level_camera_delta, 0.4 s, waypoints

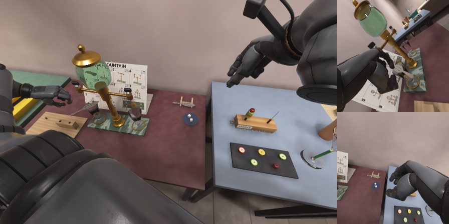R 167 212 285, -29 95 13, 45 1 89, 24, tips 17 26 124, 25 67 125, 6 67 125, -13 41 67. L -500 497 455, 34 92 17, -90 38 -23, 9, tips 17 -29 108, 25 -64 109, 6 -44 75, -13 -40 66. Camera 690, 0 78 63, 100 0 0

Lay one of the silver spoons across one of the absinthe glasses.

R500500500500500500499t500499500i500500500m500500500r500500499 L516503501518547511501t500500500i500500500m500500500r500500500
